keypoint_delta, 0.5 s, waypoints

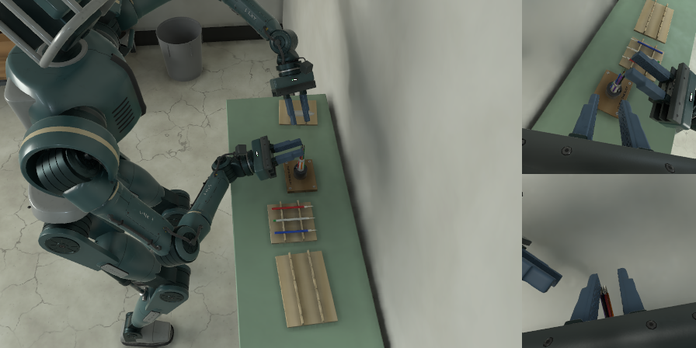R 94 1011 878, 94 -34 9, 10 1 -99, 25. L 102 991 965, 22 75 -62, -94 0 -33, 28. Base. Camera 1154, 0 79 62, 100 0 0

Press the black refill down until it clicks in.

R483492485497508516503506508 L459469523493511510505517526 B500500500
